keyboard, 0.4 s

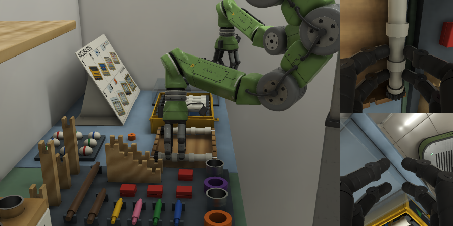R 227 400 1585, 0 100 0, 75 0 -66, 14, tips 18 -15 147, 18 15 147, -18 15 146, -18 -15 146. L 8 486 988, -2 94 -34, -8 -34 -94, 14, tips 19 15 146, 18 -15 146, -18 -15 146, -18 15 146. Base. Camera 1363, -1 34 94, 100 2 0

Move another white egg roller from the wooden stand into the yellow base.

L> d1 r46 w24 i2 x14 middle 0 -1 0
